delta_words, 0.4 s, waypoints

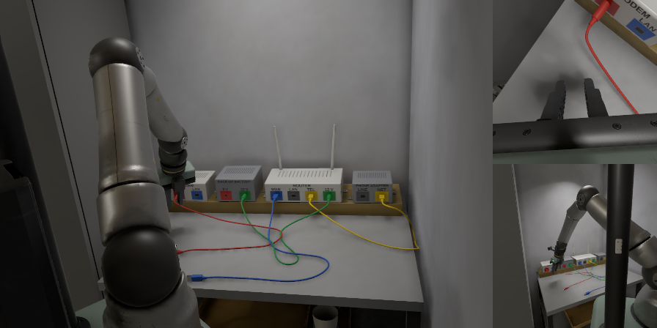R -260 527 1212, -17 94 31, 88 0 48, 24. Base. Camera 621, -3 34 94, 100 10 0

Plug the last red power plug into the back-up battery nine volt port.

R right 12 down 11 near 76 ccw 34 open 3 B500500500
